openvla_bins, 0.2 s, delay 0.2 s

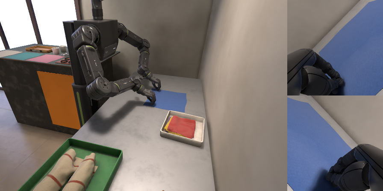R 58 49 1114, 22 87 45, 97 -15 -18, 0, tips 12 46 101, 19 44 105, 4 41 105, -11 38 102, -23 40 91. L 111 -45 1291, 20 90 39, -91 3 41, 0, tips 11 -47 101, 17 -43 105, 2 -38 104, -10 -38 102, -23 -40 92. Base. Camera 1383, 3 -88 -48

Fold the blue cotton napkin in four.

126 128 127 128 128 128 0 128 128 128 128 128 128 128 128 128 128 128 128 128 128 128 126 127 127 128 128 128 1 128 128 128 128 128 128 128 128 128 128 128 128 128 128 128 100 110 128
